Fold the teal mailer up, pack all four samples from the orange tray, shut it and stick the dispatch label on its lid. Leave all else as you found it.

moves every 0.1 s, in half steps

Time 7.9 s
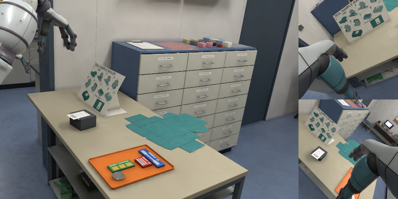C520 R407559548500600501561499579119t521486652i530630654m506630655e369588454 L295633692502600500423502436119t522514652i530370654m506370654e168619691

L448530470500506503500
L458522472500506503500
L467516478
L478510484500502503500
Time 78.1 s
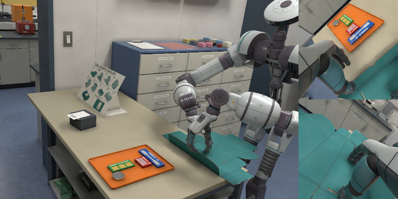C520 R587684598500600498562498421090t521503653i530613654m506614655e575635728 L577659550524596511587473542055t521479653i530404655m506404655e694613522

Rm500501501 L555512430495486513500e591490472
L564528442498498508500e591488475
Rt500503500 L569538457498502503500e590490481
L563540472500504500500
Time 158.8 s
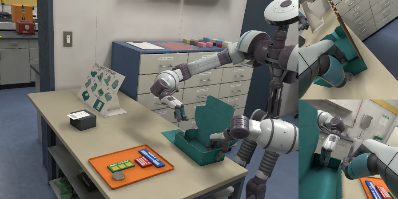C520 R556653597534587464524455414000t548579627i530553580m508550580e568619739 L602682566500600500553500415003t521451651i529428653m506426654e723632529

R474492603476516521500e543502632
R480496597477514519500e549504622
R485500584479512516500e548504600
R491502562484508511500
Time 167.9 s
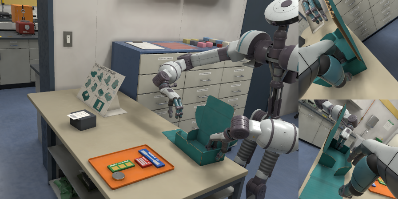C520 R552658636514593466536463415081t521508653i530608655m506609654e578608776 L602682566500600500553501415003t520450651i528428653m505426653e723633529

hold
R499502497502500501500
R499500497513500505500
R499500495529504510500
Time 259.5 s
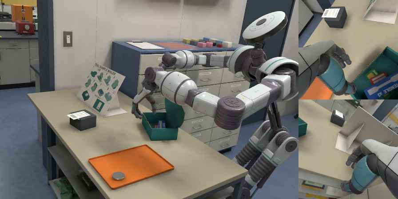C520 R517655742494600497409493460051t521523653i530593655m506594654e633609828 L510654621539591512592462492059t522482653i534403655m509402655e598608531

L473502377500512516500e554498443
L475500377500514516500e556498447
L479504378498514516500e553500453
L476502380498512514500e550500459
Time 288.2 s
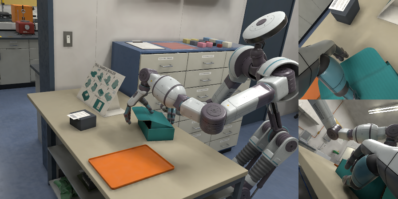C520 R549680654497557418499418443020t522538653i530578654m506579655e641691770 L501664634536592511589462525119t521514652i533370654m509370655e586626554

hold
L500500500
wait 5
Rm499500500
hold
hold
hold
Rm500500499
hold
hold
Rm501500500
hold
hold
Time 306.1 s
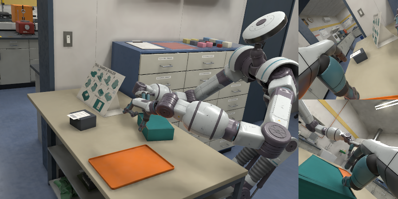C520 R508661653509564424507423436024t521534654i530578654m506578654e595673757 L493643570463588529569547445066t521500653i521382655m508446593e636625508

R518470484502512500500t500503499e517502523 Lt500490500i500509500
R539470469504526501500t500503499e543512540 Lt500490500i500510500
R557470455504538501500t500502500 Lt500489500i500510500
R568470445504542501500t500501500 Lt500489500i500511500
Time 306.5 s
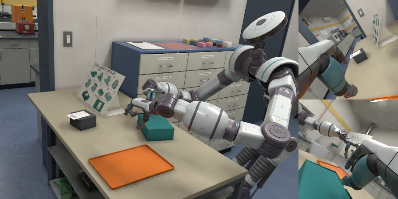C520 R517655645493567426493426433021t521537653i530578654m506578654e602675764 L493642570463588529569547445047t521487653i522395655m509446593e636625508

R569474441504540501500 Lt500490500i500511500
R563484442504534501500 Lt500491500i500511500
R556492443504530501500e518500519 Lt500491500i500511500
R545496452502524500500e514512498 Lt500491500i501511500
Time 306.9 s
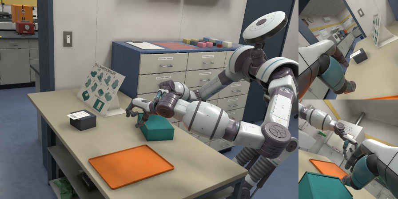C520 R527652635477570433478429433020t521538653i530578654m506578654e608675771 L493642570463588529569547445030t521477653i522407655m509446593e636625508

R536500461500516500500 Lt500491500i501506500
R523502477500510500500 Lt500498500i501506500
R509500491 Lt500497500
hold
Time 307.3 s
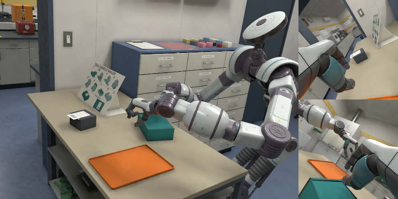C520 R532652630472571435472429435020t521538653i530578654m506578654e611680767 L493642570463588529569547445019t521470653i523416655m509446593e636625508

Lt501490498i501509498m500500498
Lt500498500i500501500m500500501
Lm500500501 B502497498
B505491492
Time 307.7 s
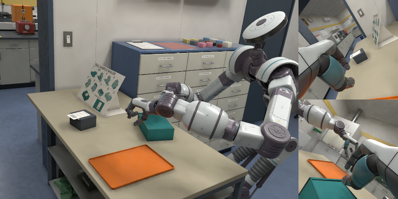C520 R532652631471571435472429435020t521538653i530578654m506578654e611680768 L492642571463588529569547445015t522467653i523418655m509446593e636625508

Lt500501500 B509484485
B513477479
B517472475
B519468471
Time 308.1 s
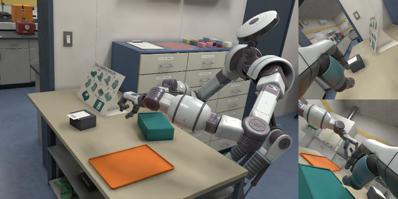C520 R522652651467571437468429437020t521538653i530578654m506578654e611680780 L479642594465588532565547441015t521467653i523417655m509446593e620625520

B520466469
B520466469
B519468470
B517471473
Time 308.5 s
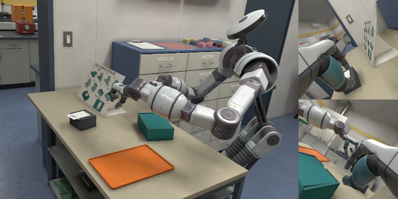C520 R512652677462570440463429440020t521538653i530578654m506578654e611680801 L464643624468589534560547435015t521467653i523417655m509446593e597625540

B515475477
R502498496 B511481483
B507488489
hold
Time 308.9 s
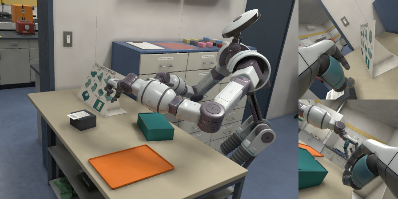C520 R506652696459570442460429442020t521538653i530578654m506578654e613680813 L455643645470589535557546432015t521467653i523417655m509446593e584625554

hold
hold
hold
hold
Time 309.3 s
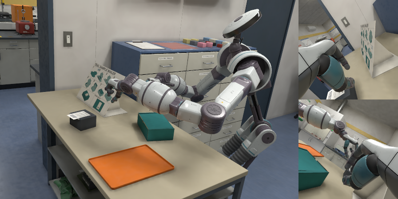C520 R507652694459571442460429442020t521538653i530578654m506578654e613680813 L456642643470588536557547432015t521467653i523417655m509446593e584625553

hold
hold
hold
hold
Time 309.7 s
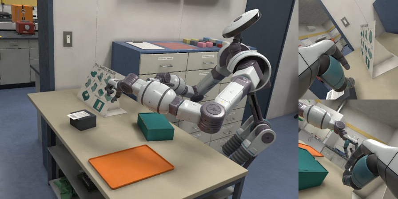C520 R507652695459570442460429442020t521538653i530578654m506578654e613680813 L456642644470588536557547432015t521467653i523417655m509446593e584625554

L487500485500498500500
L470500470502496502500
L455502453502494502500
L444504438502492502500
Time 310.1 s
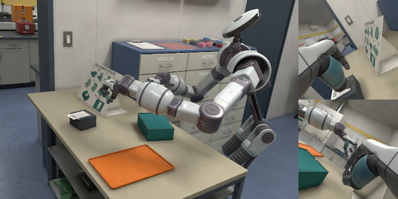C520 R507652695459571442460429442020t521538653i530578654m506578654e613680813 L449643636468588536558548435015t521467653i523417655m509446593e582626555

L435504428504492504500
L433506427507490508500
L429510427509490509500e480514523
L429514427509490511500
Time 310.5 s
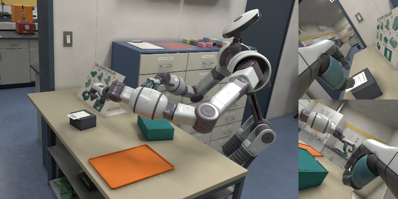C520 R507652695459571442460429442020t521538653i530578654m506578654e613680813 L434644620462584539560555441015t521467653i523417655m509446593e578628560

L429518431511490513500
L434524440515492515500
L445534456517494519500
L458544473518494523500
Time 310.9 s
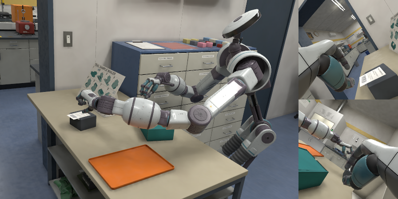C520 R507652695459571442460429442020t521538653i530578654m506578654e612680813 L422648610452575545556566450015t521467653i523417655m509446593e571636570

L469558486518496525500
L477570494520498525500
L486566499517498519500
L490550503513498513500
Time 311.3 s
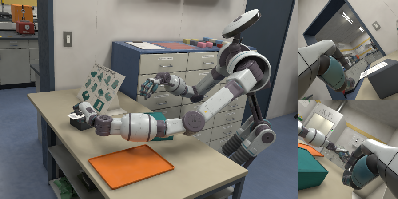C520 R507652695459571442460429442020t521538653i530578654m506578654e612680813 L416662608440558554544581462015t521467653i523417655m509446593e567647584

L496524502507500508500
hold
hold
hold
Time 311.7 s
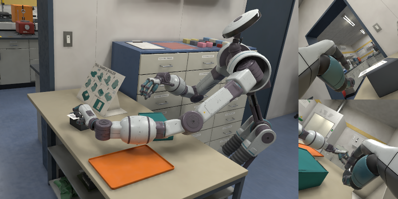C520 R507652695459570442460429442020t521538653i530578654m506578654e612680813 L416664608438556555542583463015t521467653i523417655m509446593e566649587

L495518514e495498508
L488532529e486498523
L481536539500502500500e474496536
L477530542e469490540
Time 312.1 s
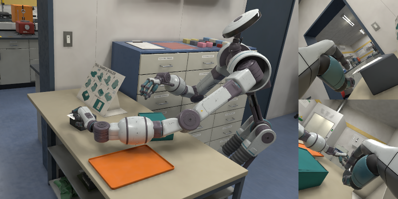C520 R507652695459571442460429442020t521538653i530578654m506578654e613680813 L413670614439556556542583463015t521467653i523417655m509446593e563648592

L477518538e470486536
L478506530e474482532
L480506525498500500500e474482528
L479502521
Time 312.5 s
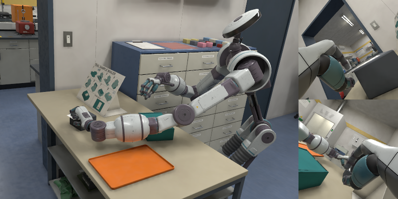C520 R507652695459571442460429442020t521538653i530578654m506578654e613680813 L408672621439556556541583462015t521467653i523417655m509446593e557644599

L487500515
L494500504
hold
hold
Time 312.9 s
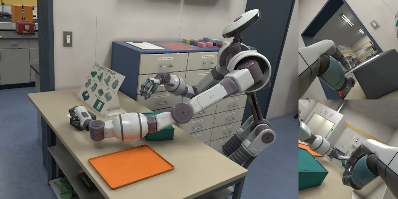C520 R507652695459570442460429442020t521538653i530578654m506578654e613680813 L407672622439556556541583462015t521467653i523417655m509446593e554642601

hold
hold
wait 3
Lt500496500i500504500
Lt500495500i500505500
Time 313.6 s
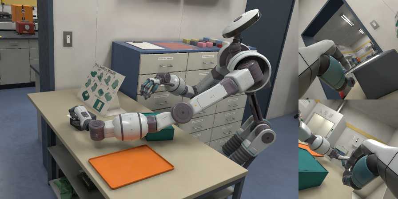C520 R507652695459570442460429442020t521538653i530578654m506578654e613680813 L407672622439556556541583462013t522465653i523419655m509446593e554642601

Li501506500
Lt500496500i501506500
Lt500496500i501505500
Lt500496500i501505500
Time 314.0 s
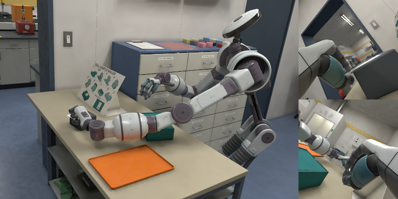C520 R507652695459570442460429442020t521538653i530578654m506578654e613680813 L407672622439556556541583462004t522460653i524426655m509446593e554642601

Lt499496500i500505500
Lt499496500i500505500
Lt500496500i500500499
Lt500496500i500499499
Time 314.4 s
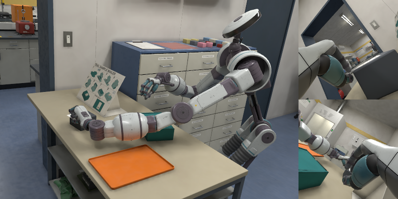C520 R507652695459570442460429442020t521538653i530578654m506578654e613680813 L407672622439556556541583462000t521455653i524428655m509446593e554642601

Lt500496500
Lt500496500
Lt500496500i500499500
hold
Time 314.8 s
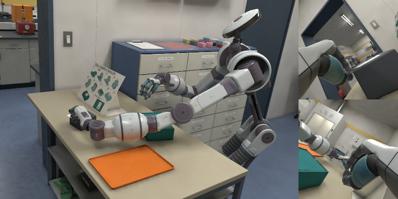C520 R507652695459570442460429442020t521538653i530578654m506578654e613680813 L407672622439556556541583462000t521451653i524427655m509446593e554642601

Lt500497499i500504499m500500499
Lt501494498i501508498m500500496
L496496496i501508498
L489494491t500498499i500504499m500500496
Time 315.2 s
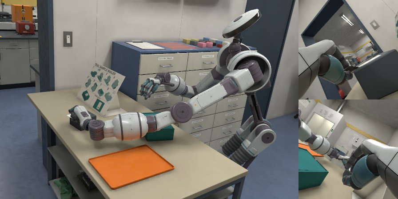C520 R507652695459570442460429442020t521538653i530578654m506578654e613680813 L406671621439556556541583462000t523448652i525431654m509446589e554642601

L487488487t500497499i501504499m500500496
L485482485t499495498i501504499m500500496
L487474487i501505499m500500496
L489466491t500494498i500505498m500500496
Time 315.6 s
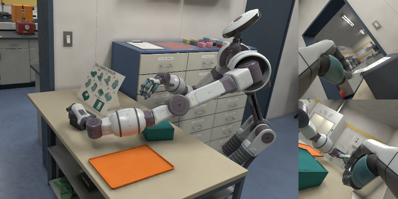C520 R507652695459570442460429442020t521538653i530578654m506578654e613680813 L403667619439556556541583462000t521446652i525432654m509446584e549633604

L493460492500500500500i501506498
L500446498504500504500t500505502i499497501m500500509
L506442502506500506500t500502502i500500502
L508448505507500508500i500501501
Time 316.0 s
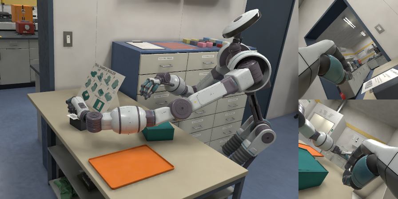C520 R507652695459570442460429442020t521538653i530578654m506578654e613680813 L404655618437553557539585465000t521450653i524430656m509446592e552636600

L506464506505500508500i501505500
L504486506t501495498i501505498
L500498502502500502500t501491497i501509497m500500497
Lt501493498i501507498m500501496
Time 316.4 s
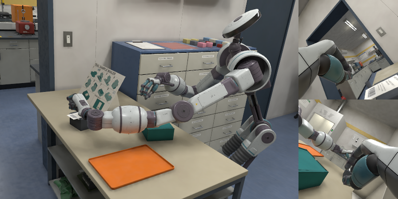C520 R507652695459570442460429442020t521538653i530578654m506578654e613680813 L404652619436550558537586466000t521448653i525433655m509446591e554639598

L500500500t501496499i501504499
Lm500500496
Lt501497499i501503499
Li500503499m500499497
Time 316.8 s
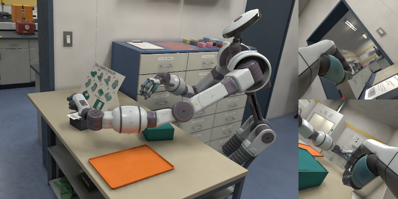C520 R507652695459570442460429442020t521538653i530578654m506578654e613680813 L404652619436550558537587466000t521449653i525433655m509446586e554639598

hold
L511508491498500496500t500501499i499499499m500500501
L527516480496500494500t500511500i499490500m500500505
L536530473494500494500t500518500i498484500m500500507
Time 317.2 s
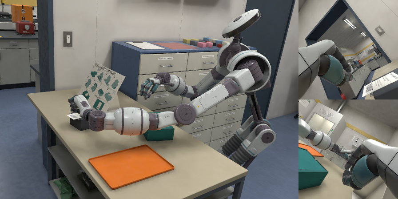C520 R507652695459570442460429442020t521538653i530578654m506578654e613680813 L408655617437553557539585464000t521455653i524427655m509446589e557642595

L537542477494500494500t500517500i498485500
L525554488t500510500
L514558501500500498500m500500501
L507552508
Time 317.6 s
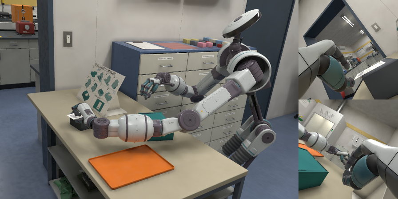C520 R507652695459571442460429442020t521538653i530578654m506578654e613680813 L413666615439556556542583462017t521468653i523416655m509445593e563648592

L505540510
L497526514
L487518521t500499500
L480508525
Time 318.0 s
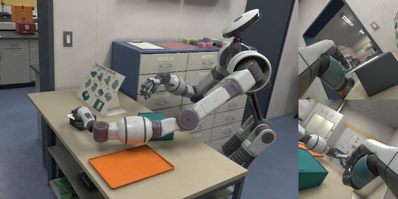C520 R507652694459571442460429442020t521538653i530578654m506578654e613680813 L411671618439556556541583463017t521468653i523416655m509445593e561649596

L478506524
L479504521
L481500519
L489500511
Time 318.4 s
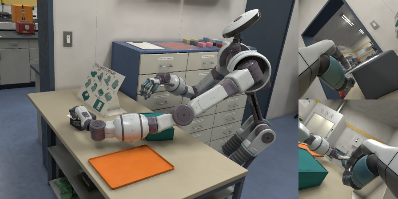C520 R507652695459571442460429442020t521538653i530578654m506578654e613680813 L407672623439556556541583463016t521467653i523416655m509445593e556645602

hold
hold
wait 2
Lt500499500
Lt500495500i500504500
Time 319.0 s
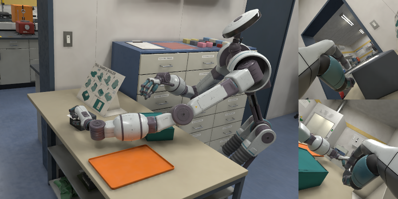C520 R507652695459570442460429442020t521538653i530578654m506578654e613680813 L407672623439556556541583462016t521467653i523416655m509445593e555644602

hold
Lt500496500
Lt500496500i500504500
Lt500496500
